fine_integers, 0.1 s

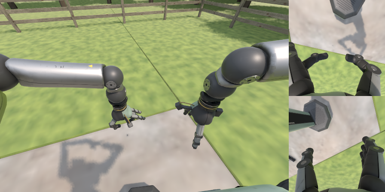R 349 -236 1182, 0 1 -100, 97 -26 -1, 126, tips 0 -75 145, 23 74 147, 0 74 147, -23 74 147. L 450 63 1083, 0 -1 -100, -39 92 -1, 41, tips 0 30 129, 23 -103 129, 0 -29 130, -23 -103 129. Base. Head -6 46. Camera 134 -10 1615, 69 -7 -72, -10 -99 0
34866,-23600,118209,-24896,-19036,-11,12610,0,-7531,14509,2303,7364,14674,0,7364,14674,-2303,7364,14674,44982,6348,108310,6299,-30775,117,4112,0,3003,12860,2303,-10259,12909,0,-2879,13034,-2303,-10289,12878,0,0,0,-1006,7981

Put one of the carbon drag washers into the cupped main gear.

34843,-23612,118223,-24892,-19036,-2,12610,0,-7528,14510,2303,7360,14675,0,7360,14675,-2303,7360,14675,44949,6328,108325,6294,-30778,118,4135,0,2976,12847,2303,-10267,12901,0,-2859,13113,-2303,-10214,12888,1395,114,-1,-1010,7981
